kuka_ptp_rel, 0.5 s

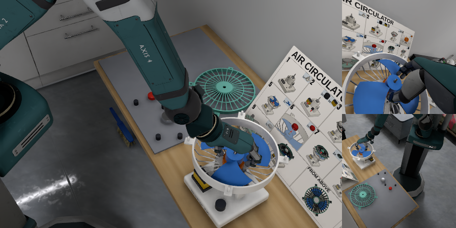R joints 67 40 118 -19 17, 293 -489 173, 20 0 -98, 16 -99 3, 54, tips 15 12 124, 21 82 125, 4 81 125. Torso joints 769. Base. Camera -249 -594 926, 59 30 -75, 45 -89 -1

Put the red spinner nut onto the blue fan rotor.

PTP_REL {A1 -1.60, A2 -7.56, A3 3.31, A4 4.13, A5 -1.32}
GRIP(34.9)
SET_thumb({thumb_x 0.7, thumb_y 18.1, thumb_z -1.9})
SET_index({index_x 0.0, index_y -12.2, index_z -1.0})
SET_middle({middle_x 0.0, middle_y -7.5, middle_z -0.9})
